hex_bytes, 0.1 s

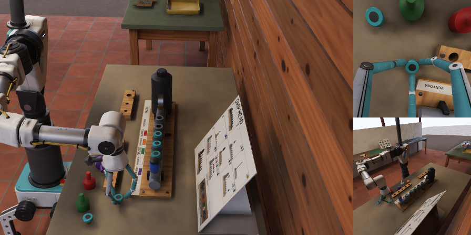R -175 994 970, 0 100 0, 33 0 94, 34, tips 0 -22 200, 20 12 200, -21 12 199. Base. Camera 1024, 1 56 83, 100 -2 0

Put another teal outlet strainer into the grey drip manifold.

7FE8027F7800804811D84800800800800800800800800800800800800
